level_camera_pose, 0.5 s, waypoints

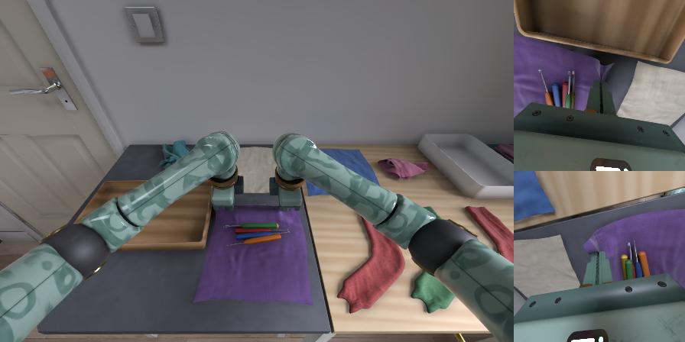R 76 457 363, 1 99 16, 1 16 -99, 2. L -77 455 364, 0 99 15, 0 -15 99, 2. Base. Head 0 42. Camera 501, 0 67 74, 100 0 0
R519614341501599516501516401002 L481614341500599515500485599002 B500500500 E500500

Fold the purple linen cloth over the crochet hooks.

R519611336500596528501528404005 L481610335500596527500473596000
